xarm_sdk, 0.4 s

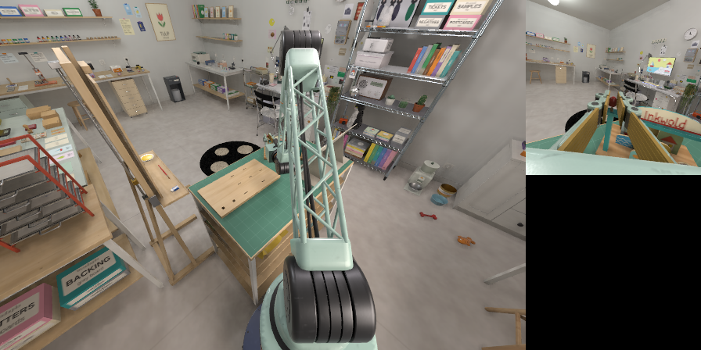R 747 -580 186, 86 -51 -7, -51 -86 0, 18. Camera 40 152 770, 53 -52 -67, -70 -72 0
arm.set_servo_cartesian([746.9, -580.1, 185.5, 176.7, -86.0, -27.2])
arm.set_gripper_position(85)

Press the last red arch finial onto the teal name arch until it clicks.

arm.set_servo_cartesian([745.8, -579.0, 177.8, 178.5, -85.5, -29.5])
arm.set_gripper_position(0)
